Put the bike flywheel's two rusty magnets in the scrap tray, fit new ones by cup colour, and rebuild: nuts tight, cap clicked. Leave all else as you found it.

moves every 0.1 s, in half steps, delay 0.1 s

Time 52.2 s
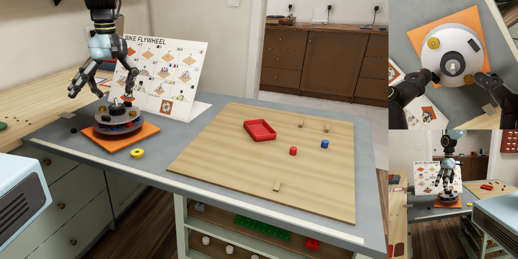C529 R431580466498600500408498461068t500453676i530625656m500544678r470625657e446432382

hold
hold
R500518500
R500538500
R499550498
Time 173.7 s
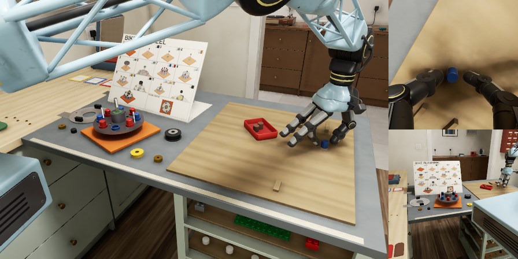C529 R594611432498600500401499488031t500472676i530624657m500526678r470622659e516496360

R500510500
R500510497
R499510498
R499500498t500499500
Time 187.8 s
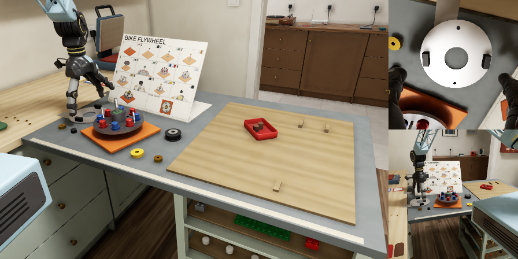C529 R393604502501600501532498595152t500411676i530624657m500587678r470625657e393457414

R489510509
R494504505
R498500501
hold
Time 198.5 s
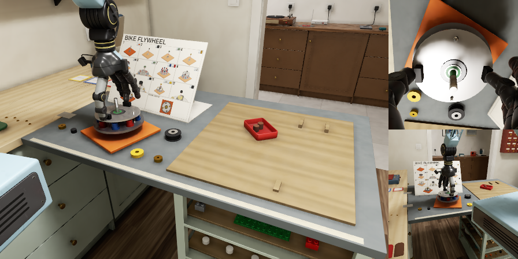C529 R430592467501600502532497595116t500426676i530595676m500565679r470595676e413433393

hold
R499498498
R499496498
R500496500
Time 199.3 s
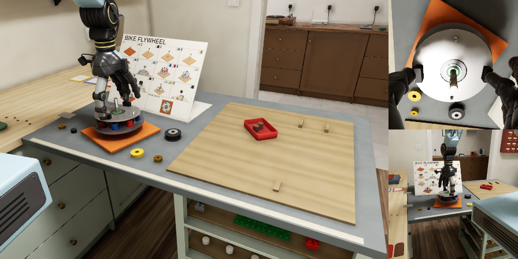C529 R430592467501600502532498595116t500426676i530595676m500565679r470595676e413433393

R500500500
R500504500
R502508499
R500498500
hold
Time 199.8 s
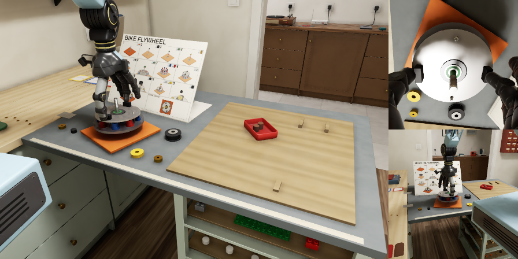C529 R430593467501600503532497595116t500426676i530595676m500565679r470595676e413433394

R500498500
hold
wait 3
R499500498
R499500498500498500500
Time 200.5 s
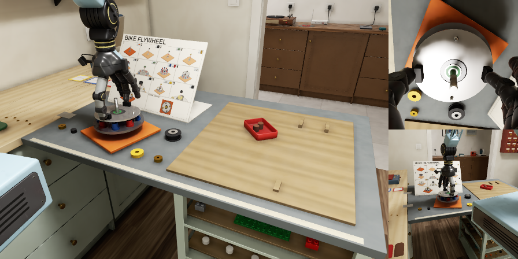C529 R430592467501600502532498595116t500426676i530595676m500565679r470595676e413433393

R499500496500496500500
R500500497498500501500
R503500497498504501500
R504500499498504501500
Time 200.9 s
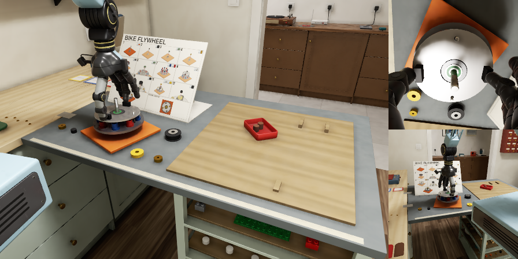C529 R430592466501600502531498595116t500426676i530595676m500566679r470595676e413433393

R503500500498504501500
R503502503500500500500
R501502504500496500500
R500500503498494501500t500520501i500499500m500471498r500499501
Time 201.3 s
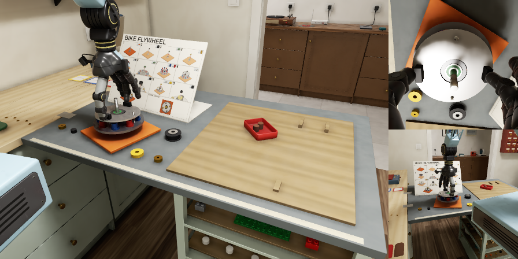C529 R430592467500600502533498594116t500426676i530595676m500565679r470595676e413433393

R497500503
R496500501499502498500
R494500499499506498500
R497500497
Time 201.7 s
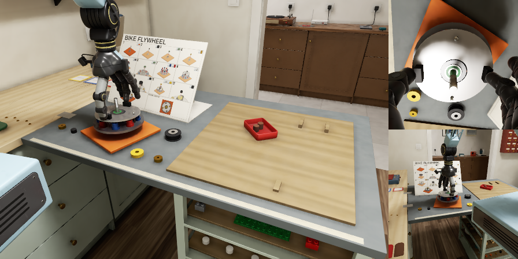C529 R430592467501600502532498595116t500427676i530594676m500566679r470595676e413433394

hold
R502502499498498501500t500517501m500471499
R503502500498496501500
hold
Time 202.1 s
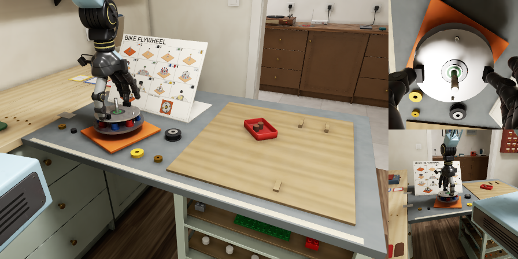C529 R430592466501600502533498594116t500428676i530594676m500567678r470594676e413433393

R501502502
Rm500472500
hold
Rt500516502m500474500
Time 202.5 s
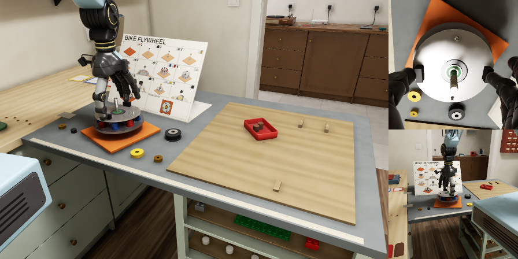C529 R430592467501600502532498595116t500427676i530594676m500566678r470594676e413433394

R500498500m500473500
R500496497
R500496497
R500498500500500500500
Rt500517501m500471499
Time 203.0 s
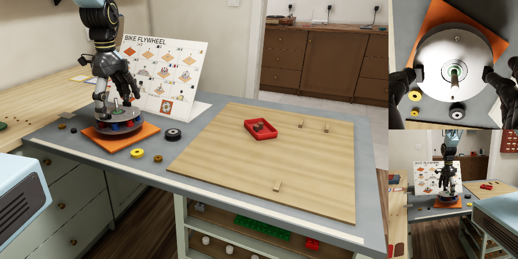C529 R430592466500600502532498595116t500427676i530594676m500566678r470594676e413433393

R500498500t500518501m500470499
hold
R500500500
R500502500
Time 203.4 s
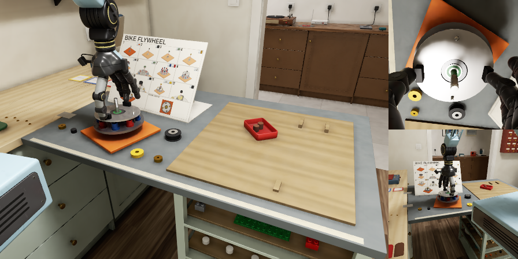C529 R430592466501600502532498595116t500427676i530594676m500566679r470594676e413433393

R500506500
R499510498
R500496500
hold
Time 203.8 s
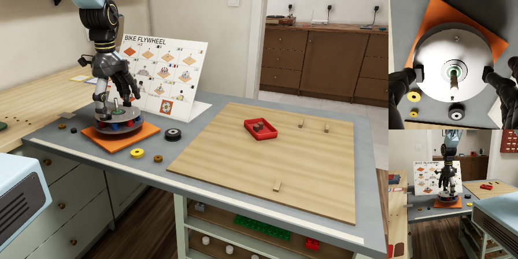C529 R430593466501600503532497595116t500427676i530594676m500566678r470594676e413433394

R500498500
hold
hold
hold
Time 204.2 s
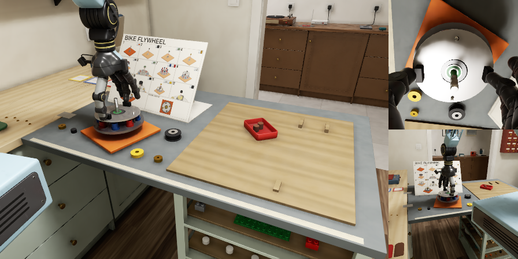C529 R430592466501600502532498595116t500427676i530594676m500566678r470594676e413433393

Rm500471499
R500500497
R502500496500498500500
R503500497t500517501m500472499
R503500500498500501500
R504500502498504501500
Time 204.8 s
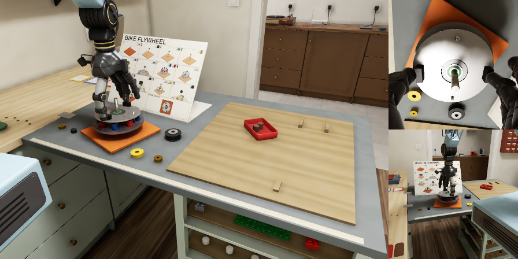C529 R430592466501600502531497595116t500427676i530594676m500566678r470594676e413433393

R501500504
R499500506500502500500
R497500503500500500500t500516502m500474500
R496500501500496500500m500475500
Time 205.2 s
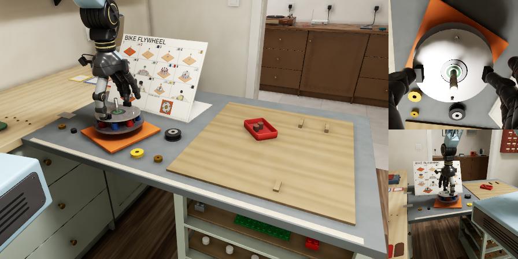C529 R430592467500600502533498594116t500427676i530594676m500566678r470594676e413433394

R495500497500494500500t500515502m500476500
R496500495m500477500
R498500494498502501500t500514501
R501500494498506501500t500516502m500474500
